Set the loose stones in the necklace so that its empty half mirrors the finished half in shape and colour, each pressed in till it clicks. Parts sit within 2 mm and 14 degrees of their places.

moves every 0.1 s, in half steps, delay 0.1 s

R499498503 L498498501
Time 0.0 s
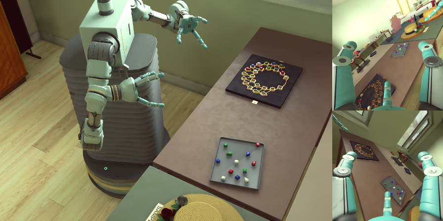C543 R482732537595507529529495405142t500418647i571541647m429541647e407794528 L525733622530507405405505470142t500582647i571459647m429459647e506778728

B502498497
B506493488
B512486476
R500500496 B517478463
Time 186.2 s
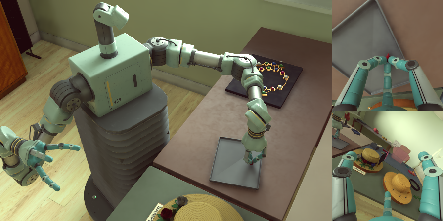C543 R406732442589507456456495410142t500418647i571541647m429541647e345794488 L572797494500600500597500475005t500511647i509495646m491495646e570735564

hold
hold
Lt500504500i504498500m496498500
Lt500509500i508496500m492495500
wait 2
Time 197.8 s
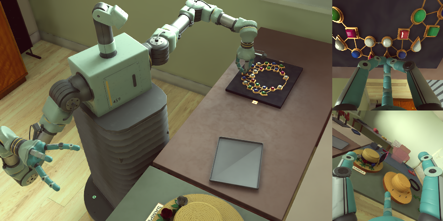C543 R406732443589507456456495410142t500418647i571541647m429541647e345794488 L587794636501600500498500400002t500505646i508494647m491494648e526725669

L498468500t500503500i503498500m497498500
L496454496498500498500t500509500i507496500m494497500
L495440486495500494500t500517500i513493500m488494499e487494507
L492432477491500489500t500523501i519490500m482491499
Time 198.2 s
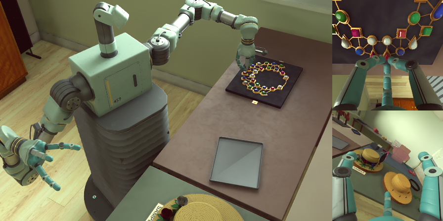C543 R406731443589507455456495410142t500418647i571541647m429541647e345794488 L587789636501600500498500400012t500512646i513491647m487491648e526723670

L489426463488500481500i514493500m486493499
L484424453484500475500t500510500
L481424443481500472500
L480428437479500472500i501500500e469526515
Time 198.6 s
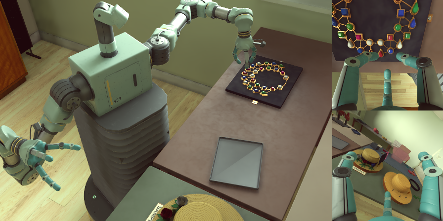C543 R406731443589507455456495410142t500418647i571541647m429541647e345794488 L586778630511599493498494400047t500531647i528483647m472484646e521722672

L482436435479500470500t500501500
L482446437479500470500
L485458443479500472500
L485472449482502478500
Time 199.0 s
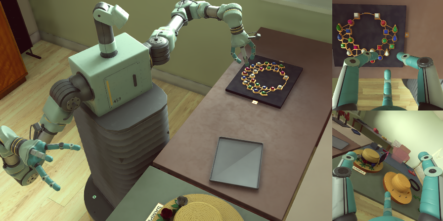C543 R406731443589507455456495410142t500418647i571541647m429541647e345794488 L583765617532593480495480402050t500533646i529483647m471484646e515727674

L488486461486502483500
L492494473491500489500
L495498486495500492500
hold
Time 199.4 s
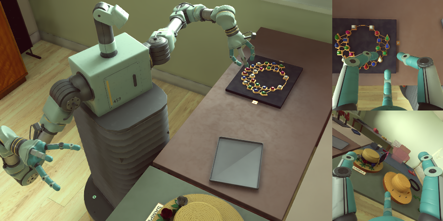C543 R406731443589507456456495410142t500418647i571541647m429541647e345794488 L582762610540587473492474404050t500533646i529483647m471483646e513733675

hold
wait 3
L500500502
hold
hold
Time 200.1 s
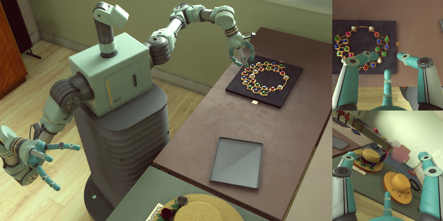C543 R406731443589507456456495410142t500418647i571541647m429541647e345794488 L582762609542586472491473404050t500533646i529483647m471483646e513733675

hold
hold
hold
hold
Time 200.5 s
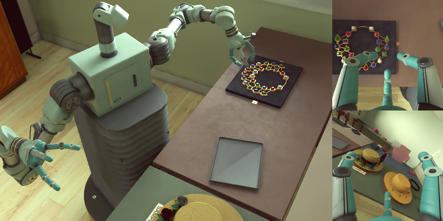C543 R406731443589507456456495410142t500418647i571541647m429541647e345794488 L582762609542586472491473404050t500533646i529483647m471483646e513733675

hold
hold
hold
hold
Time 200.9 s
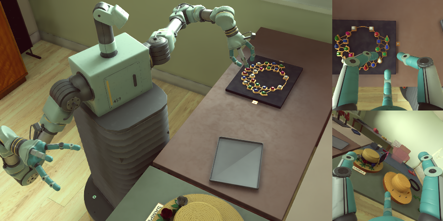C543 R406731443589507456456495410142t500418647i571541647m429541647e345794488 L582762609542586472491473404050t500533646i529483647m471483646e513733675

done
